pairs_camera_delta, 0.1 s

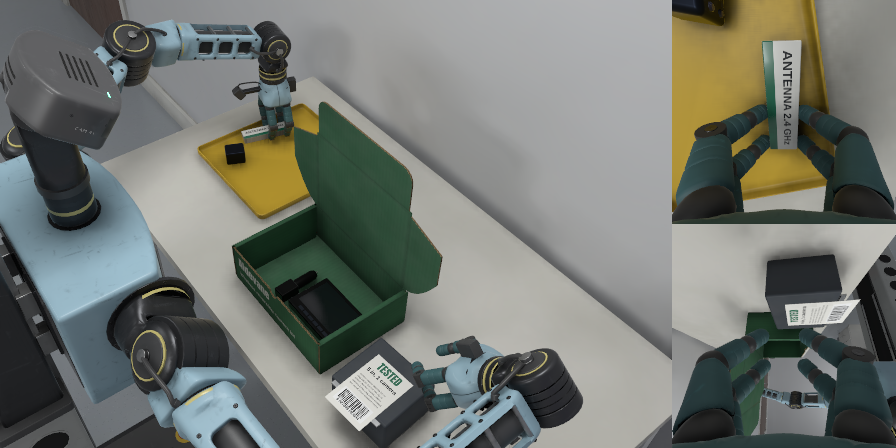R 143 207 994, -42 10 90, -80 42 -42, 29, tips 19 -23 131, 19 23 131, -19 23 131, -19 -23 131. L -137 -222 1612, -1 70 72, -34 -68 65, 26, tips 19 20 131, 19 -22 131, -19 -21 131, -19 21 131. Base. Camera 1020, 1 -70 -72

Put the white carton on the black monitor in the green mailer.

R: position x=+0 y=+0 z=+0 thumb thumb_x=+0 thumb_y=+0 thumb_z=+0 index index_x=+0 index_y=+0 index_z=+0 middle middle_x=+0 middle_y=+0 middle_z=+0 ring ring_x=+0 ring_y=+0 ring_z=+0 | L: position x=+0 y=+0 z=+0 grip=-16 thumb thumb_x=+0 thumb_y=-9 thumb_z=-4 index index_x=+0 index_y=+13 index_z=-5 middle middle_x=+0 middle_y=+13 middle_z=-5 ring ring_x=+0 ring_y=-12 ring_z=-5 | base forward=+0 left=+0 turn_left=+0.0
